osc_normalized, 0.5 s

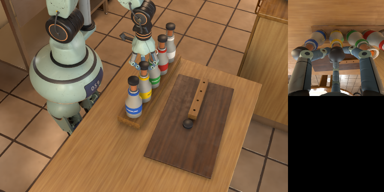R 320 45 243, 1 1 -100, 49 87 1, 37, tips 0 -24 145, 24 14 145, -24 14 145. Base. Camera 725 -801 1145, -28 59 -76, 90 44 1

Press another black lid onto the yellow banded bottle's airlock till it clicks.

[-0.001, 0.001, 0.110, 0.000, 0.000, 0.000, 0.69, 0.000, 0.000, 0.000, 0.000, 0.000, 0.000, 0.000, 0.000, 0.000, 0.000, 0.000, 0.000]
